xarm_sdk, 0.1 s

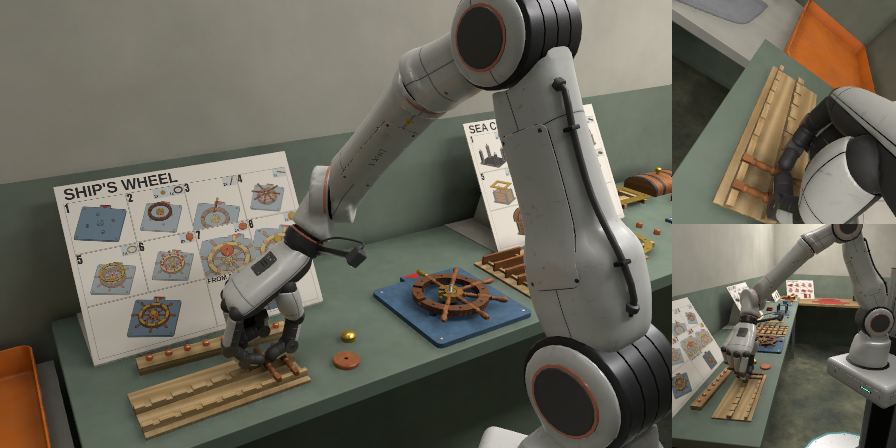R 539 -124 17, 0 0 -100, 66 75 0, 0, tips 24 54 154, 26 78 157, 9 64 89, -14 60 80, -31 60 72. Base. Camera 81 583 603, 39 -84 -38, -91 -42 -1
arm.set_servo_cartesian([539.5, -123.6, 16.9, -179.9, 0.1, 138.4])
arm.set_gripper_position(0)
arm.move_thumb(24.3, 54.4, 154.4)
arm.move_index(26.5, 77.8, 156.7)
arm.move_middle(9.5, 64.0, 88.9)
arm.move_ring(-14.4, 60.0, 79.9)
arm.move_little(-31.4, 59.7, 72.2)
base.move(0.0, 0.0, 0.0)

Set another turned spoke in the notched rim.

arm.set_servo_cartesian([539.3, -127.8, 38.1, -180.0, 0.3, 134.9])
arm.move_thumb(25.2, 59.4, 152.2)
arm.move_index(27.3, 72.4, 153.7)
arm.move_middle(9.5, 64.0, 88.8)
arm.move_ring(-14.3, 61.7, 79.0)
arm.move_little(-30.9, 59.7, 72.0)
